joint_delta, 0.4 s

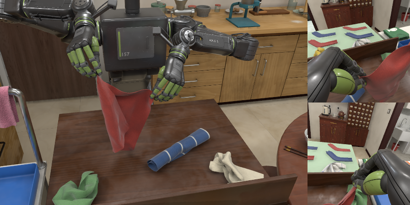R joints 138 50 -110 120 -115 71 -72, 515 -170 1143, 47 28 -84, 84 -44 32, 0, tips 14 43 124, 22 50 126, 4 50 126, -13 47 122, -27 49 110. L joints 88 39 -73 119 56 -65 93, 491 2 1029, 11 -57 -81, -99 2 -15, 0, tips 16 -37 125, 22 -51 126, 3 -46 125, -13 -47 121, -28 -49 109. Torso joints 334. Base. Camera 1238 -160 1496, -82 18 -54, 20 98 1

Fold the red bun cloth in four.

R482575500488548391299501t502509497i499492497m501497498r500500500l500501500 L545480497481519451464501t500487496i499508497m501502499r500500500l500500500 B500500500
